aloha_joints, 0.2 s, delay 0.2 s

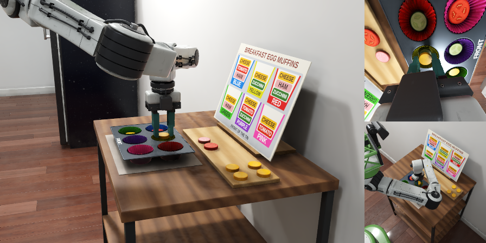R joints 48 75 -107 118 -112 83 -33, 659 80 50, 0 0 -100, -96 -28 0, 33. Torso joints 519. Base. Camera 699 -1043 442, 1 95 -31, 100 -1 0
[0.834, 1.303, -1.869, 2.051, -1.951, 1.444, -0.567, 0.35, 0.519, 0.000, 0.000, 0.000]

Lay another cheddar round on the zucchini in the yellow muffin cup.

[0.833, 1.303, -1.868, 2.051, -1.950, 1.444, -0.567, 0.55, 0.519, 0.000, 0.000, 0.000]
